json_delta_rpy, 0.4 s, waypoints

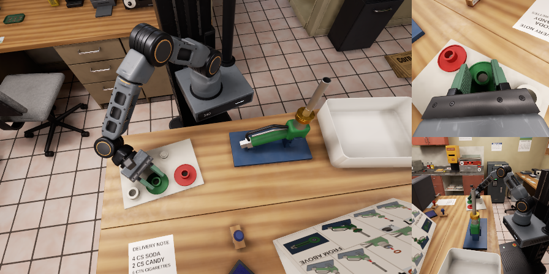R 442 -345 43, 74 48 -46, 55 -83 1, 42. Base. Camera 730 -246 741, -46 15 -87, 39 92 -5

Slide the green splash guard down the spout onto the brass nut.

{"arm": {"position": {"x": 0.0, "y": 0.0, "z": -6.0}, "rotation": {"roll": -0.1, "pitch": 0.0, "yaw": -0.1}, "grip": 0.24}}
